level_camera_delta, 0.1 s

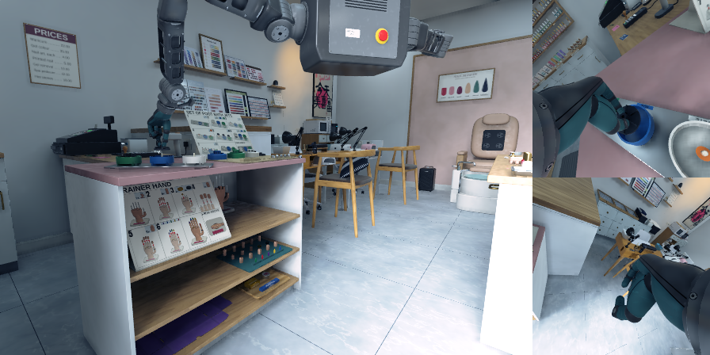R 476 -344 1613, 0 100 1, -24 -1 97, 11, tips 17 29 107, 17 65 108, 7 44 74, -10 40 66. L -409 27 1074, -1 100 -1, 80 0 -60, 3, tips 15 -34 124, 16 -60 125, 7 -45 63, -10 -43 56. Base. Camera 916, 0 15 99, 100 0 0

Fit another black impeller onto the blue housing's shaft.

R500500500500500500501t500499500i500500500m500500500r500500499 L500501499500499499497t501492498i501507498m500500500r500500500 B500500500
